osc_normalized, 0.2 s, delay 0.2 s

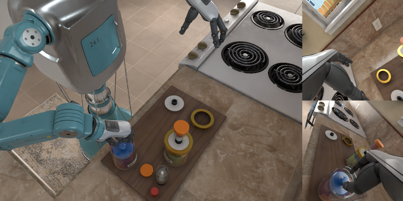R 426 -306 153, 1 1 -100, 71 70 1, 15, tips 16 26 124, 15 68 126, 7 42 72. L 512 31 365, 0 0 -100, -100 0 0, 96, tips 15 12 123, 21 -106 124, 4 -106 125. Base. Camera 674 -535 810, -30 51 -80, 86 51 -1

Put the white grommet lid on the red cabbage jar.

[0.032, 0.263, -0.003, 0.000, 0.000, 0.000, 0.52, 0.000, 0.000, 0.000, 0.000, 0.000, 0.000, 0.000, 0.006, 0.005, 0.000, 0.000, 0.000, 0.000, 0.000, 0.000, -1.00, 0.000, 0.000, 0.000, 0.000, 0.000, 0.000, 0.000, 0.000, 0.000, 0.000, 0.000, 0.000]
